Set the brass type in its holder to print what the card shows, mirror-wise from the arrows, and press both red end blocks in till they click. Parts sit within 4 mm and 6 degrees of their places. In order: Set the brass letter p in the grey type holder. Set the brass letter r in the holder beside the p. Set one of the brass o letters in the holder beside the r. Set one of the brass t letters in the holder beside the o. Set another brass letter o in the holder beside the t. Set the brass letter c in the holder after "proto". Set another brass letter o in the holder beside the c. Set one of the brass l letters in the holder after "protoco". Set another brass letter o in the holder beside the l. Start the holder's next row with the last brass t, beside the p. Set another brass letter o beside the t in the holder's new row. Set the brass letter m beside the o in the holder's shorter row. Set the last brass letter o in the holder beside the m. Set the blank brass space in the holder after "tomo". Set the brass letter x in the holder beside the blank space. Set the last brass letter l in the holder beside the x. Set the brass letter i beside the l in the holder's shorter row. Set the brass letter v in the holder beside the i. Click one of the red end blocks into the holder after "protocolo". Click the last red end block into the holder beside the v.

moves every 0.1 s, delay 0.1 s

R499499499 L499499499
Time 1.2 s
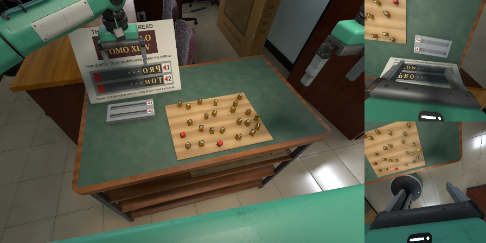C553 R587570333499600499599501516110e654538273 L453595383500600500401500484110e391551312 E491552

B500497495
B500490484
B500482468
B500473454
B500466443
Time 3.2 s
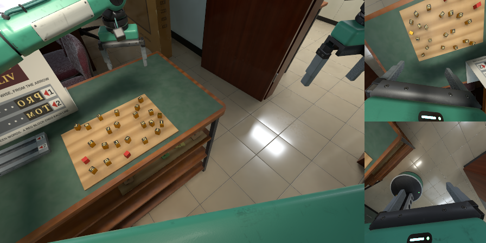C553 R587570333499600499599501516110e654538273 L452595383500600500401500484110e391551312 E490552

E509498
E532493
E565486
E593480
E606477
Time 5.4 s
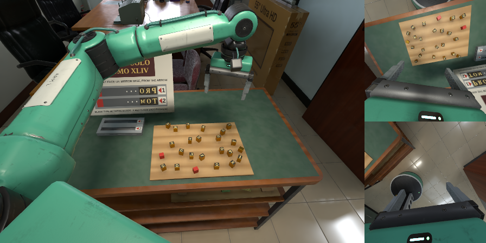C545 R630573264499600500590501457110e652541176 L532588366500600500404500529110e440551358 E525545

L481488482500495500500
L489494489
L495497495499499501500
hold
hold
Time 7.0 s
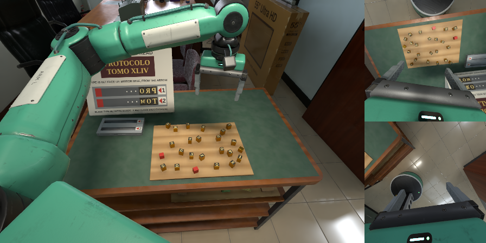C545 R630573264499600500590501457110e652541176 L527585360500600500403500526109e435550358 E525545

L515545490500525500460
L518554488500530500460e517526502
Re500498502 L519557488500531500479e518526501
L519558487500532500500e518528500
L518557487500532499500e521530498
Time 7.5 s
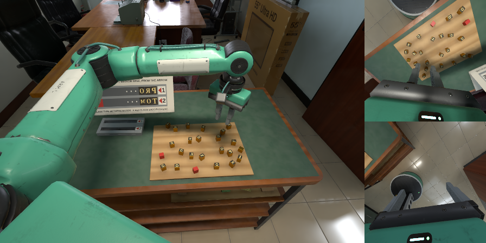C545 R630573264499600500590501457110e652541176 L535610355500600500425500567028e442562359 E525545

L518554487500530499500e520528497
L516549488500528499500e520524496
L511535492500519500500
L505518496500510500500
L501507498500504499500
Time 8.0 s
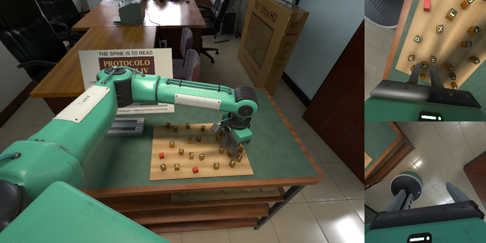C545 R630573264499600500590501457110e651541176 L545638349499600499470500595028e453576357 E525545

hold
hold
hold
L499506502
L498513503501500500500
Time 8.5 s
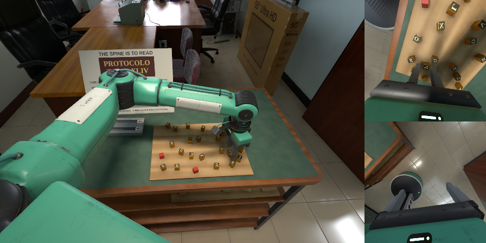C545 R630573264499600500590501457110e651541177 L545640349500600499472501596028e453577357 E525545

L498515501
L499511500
L499505500
hold
hold
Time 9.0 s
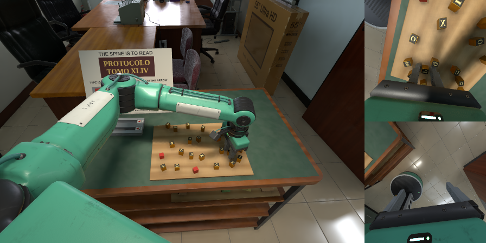C545 R630573264499600500590501457110e651541177 L545646350500600500472500596028e453580357 E525545

L499499499500500500484
hold
hold
hold
hold
L499500500500500500493
L499500500500500500504
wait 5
L499491500
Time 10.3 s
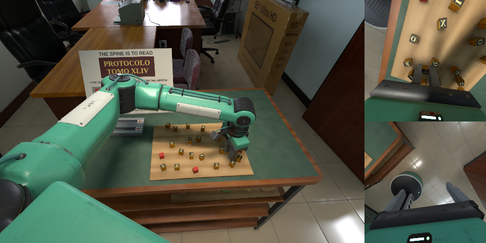C545 R630573264499600500590501457110e652541177 L545646350500600500472500596017e453580357 E525545

L498482500
L494478502
L486480505500501499500
L469486511500502500500e470489503
L453493518500503500500e456492501
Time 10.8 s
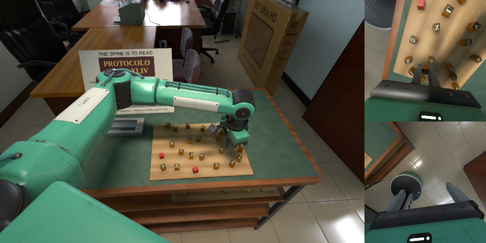C545 R630573264499600500590501457110e651541177 L541637351500600500473500596017e445574358 E525545

L445497522499504500500e448493498
L441499523499504500500
L441499523500504500500
L442500523500505500500
L441500524500505501500
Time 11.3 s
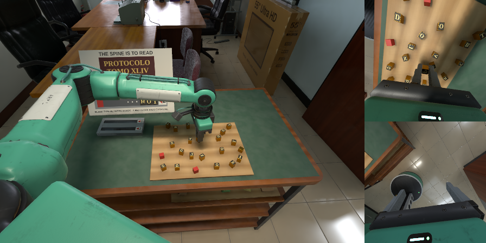C545 R630573264499600500590501457110e652541176 L510636364501600500481500598017e414572353 E525545

L441499523500504501500e454493483
L441499523500504500500e456490481
L441499523500504500500
L441500523500504500500
L440499524500504500500
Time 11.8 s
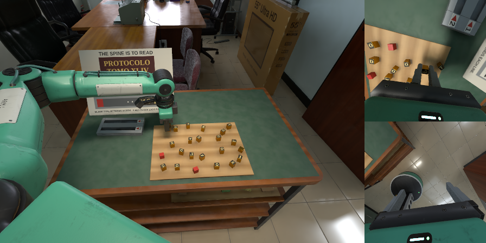C545 R630573264499600500590501457110e652541176 L478636377501600500489500599017e389568342 E525545

L441499523500504501500
L442499523501504501500
L445499522501504500500
L450499519500504500500e483493485
L465499513
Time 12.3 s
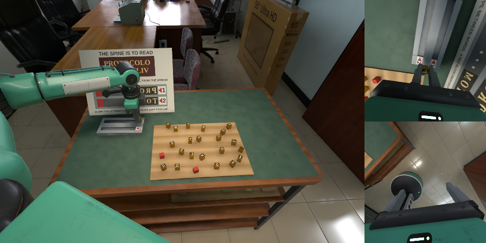C545 R630572264499600500590501457110e652541177 L446636390501600500497500600017e375565330 E525545

L481499508
L493499502500501501500
L498499500
hold
hold
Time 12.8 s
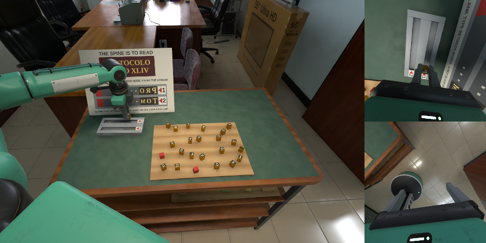C545 R630572264499600500590501457110e652541177 L439636394500600500499500600017e373565329 E525545

hold
hold
L501499499
hold
L501499499
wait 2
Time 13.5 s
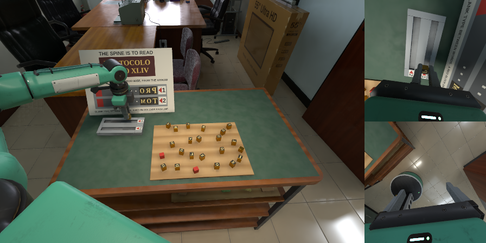C545 R630572264499600500590501457110e652541177 L439636394500600500499500600017e374565329 E525545

L504500500
L509501501
L511501502
L510502502
L506507501501500499500
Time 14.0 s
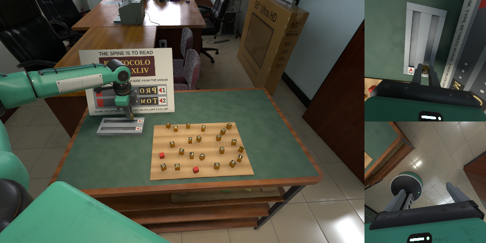C545 R630572264499600500590501457110e652541177 L443637394500600499499501600017e376566332 E525545

L502512500
L500512500
L501510499
L502508499
L502506499
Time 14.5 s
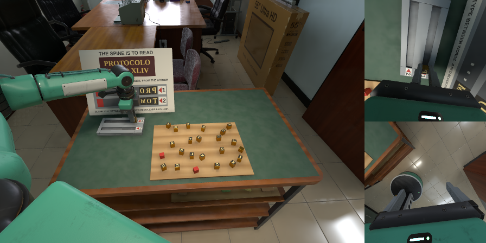C545 R630572264499600500590501457110e652541177 L444644395501600500499500600017e378568332 E525545

L500503499
hold
L500501499500500500500
hold
L500499499
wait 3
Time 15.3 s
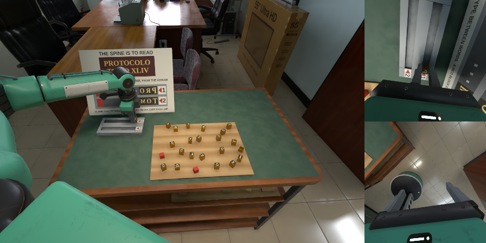C545 R630572264499600500590501457110e652541177 L444645395500600500499500600017e378568333 E525545

L500499499500500500510
L500499499500500500509
hold
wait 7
L498499500
hold
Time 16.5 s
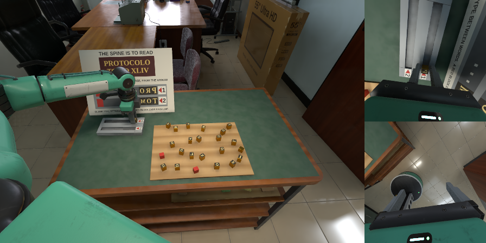C545 R630572264499600500590501457110e652541177 L444645395500600500499500600026e378568332 E525545

hold
hold
L501493499
L502487498
L507485498500501500500
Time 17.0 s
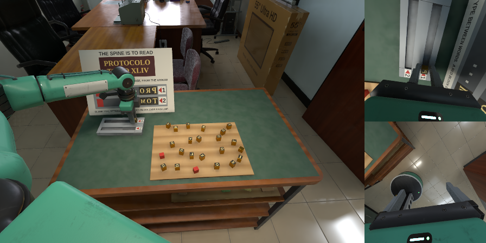C545 R630572264499600500590501457110e652541176 L444643395500600500499500600026e377567332 E525545

L515486497500502500500
L534490495500505500500
L552495492500508500500
L562498490500509500500e537504527
L565500489500509500500e541503527
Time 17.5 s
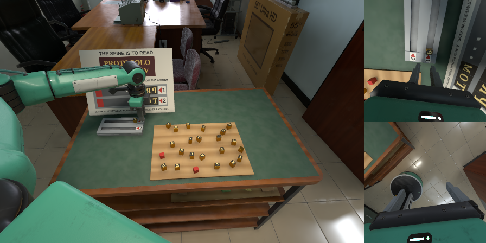C545 R630572264499600500590501457110e652541177 L459638393500600500507500600026e385568338 E525545

L567500489500510500500e547505527
L567500489500510500500e550505525
L566500490500510500500e552505522
L565501490500510499500e555506519
L563500490500510499500e554505515
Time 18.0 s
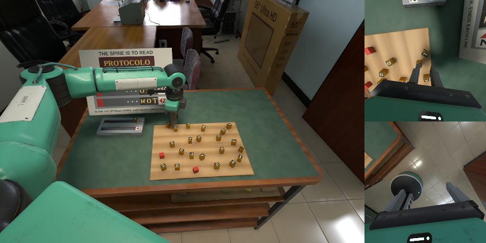C545 R630572264499600500590501457110e652541177 L496638387499600500525500597026e410570352 E525545

L557500490501509500500e551504511
L539500493501506500500
L521499496500503499500
hold
L500499499
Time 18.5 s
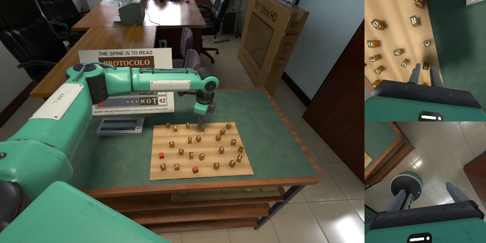C545 R630573264499600500590501457110e651541176 L522639383500600500538500592026e432572357 E525545

hold
hold
L499508501
L499515502
L499515501
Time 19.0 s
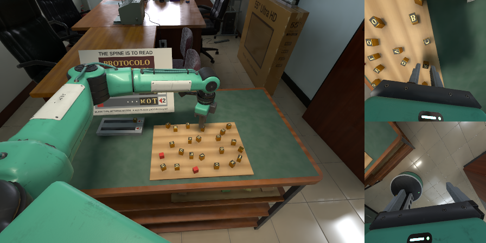C545 R630573264499600500590501457110e652541176 L522640383500600500538500592026e433573357 E525545

L499511500
L499506499
hold
hold
L499499500500500500486
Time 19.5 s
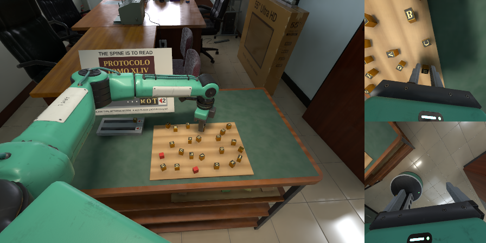C545 R630573264499600500590501457110e652541176 L522646383500600500538500592026e433576357 E525545

hold
hold
hold
hold
L499499499500500500493
hold
L499499499500500500504
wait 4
L499491500
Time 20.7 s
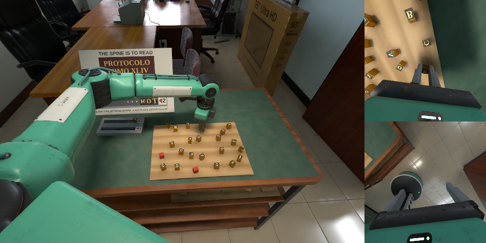C545 R630573264499600500590501457110e652541176 L522646383500600500538500592017e434576357 E525545

L498482500
L493478500501499500500
L485480501500498500500
L467486504500496500500e473489497
L450494506500494500500
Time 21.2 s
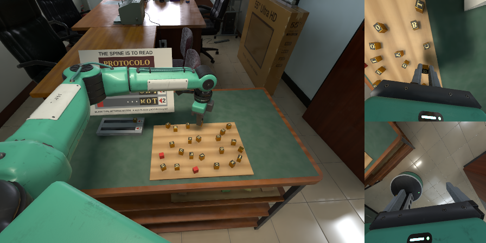C545 R630573264499600500590501457110e651541176 L514637384500600500535500594017e426571356 E525545

L440498507500492499500
L438500507499492500500
L436500507499492500500
L437500507500491500500e453493479
L437500508500491500500
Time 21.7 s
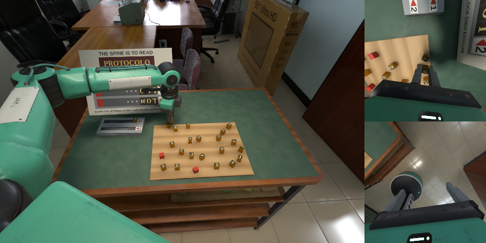C545 R630572264499600500590501457110e652541176 L481637389501600500520500598017e398569347 E525545

L437499507500492501500
L437500507500492501500
L437500507500492500500
L439500507500492500500
L446500506500493500500
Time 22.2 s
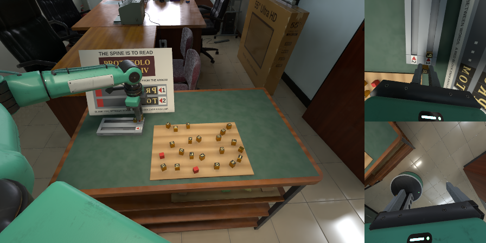C545 R630572264499600500590501457110e652541177 L447637393500600500504500600017e377567332 E525545

L462500504500495501500
L479499502500497501500
L492498501
hold
hold
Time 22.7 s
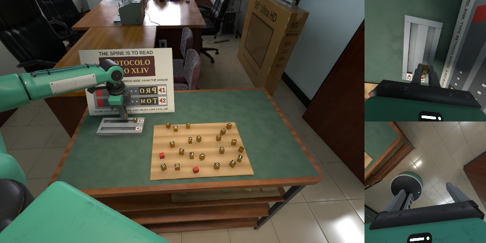C545 R630572264499600500590501457110e652541177 L435637395500600500499500600017e372566327 E525545

L500499499
hold
L505503499
L514510499501500499500e508502508
L515513499e509501509
L508511499
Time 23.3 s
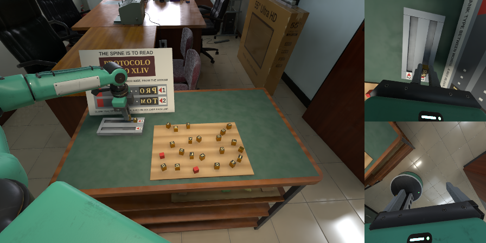C545 R630572264499600500590501457110e652541177 L439640395500600500499500600017e374567329 E525545

L503509499
L501508499
L501505499
hold
hold
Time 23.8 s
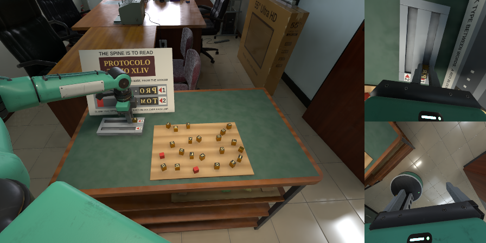C545 R630572264499600500590501457110e652541177 L441645395500600501499499600017e376567331 E525545

hold
L500500499500500500510
L500500499500500500509
hold
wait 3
L499492499
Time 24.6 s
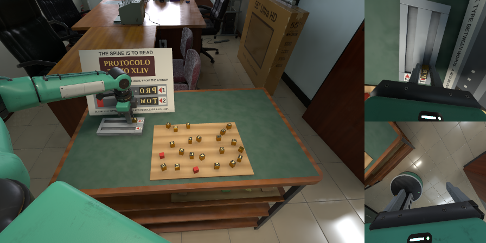C545 R630572264499600500590501457110e652541177 L441645395500600501499499600026e376568331 E525545

L500486499
L505483496500503500500
L512485491500509500500
L526490482500519500500
L540495472499529500500
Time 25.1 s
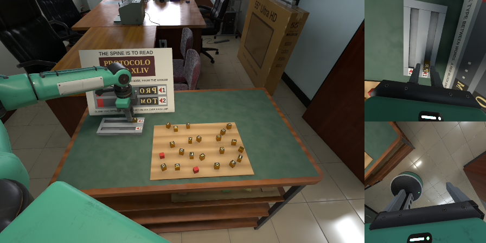C545 R630572264499600500590501457110e652541177 L445638392500600501509499600026e376566331 E525545

L547499467499535500500
L551500465500538500500e520503517
L551501464500538500500e525501520
L550501465500538500500e529503521
L549500466500537499500e530505520
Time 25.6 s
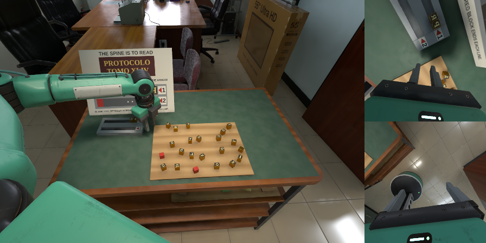C545 R630572264499600500590501457110e652541177 L469638376500600500565500576026e384567338 E525545

L544500469499533499500e531504519
L530501478499522500500
L516500488500512500500
L505499495500505499500
hold
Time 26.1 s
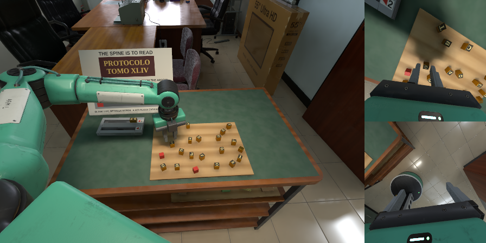C545 R630572264499600500590501457110e652541177 L489639362500600500594500533026e398569347 E525545

L499500499
hold
hold
hold
L500507501500499500500
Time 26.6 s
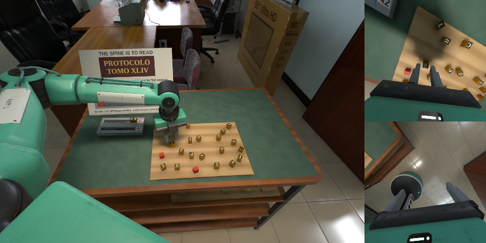C545 R630572264499600500590501457110e652541177 L489639362501600500595500533026e398569347 E525545

L500515502
L500516501500499500500
L499512500
L499506499
L499501499501500500500
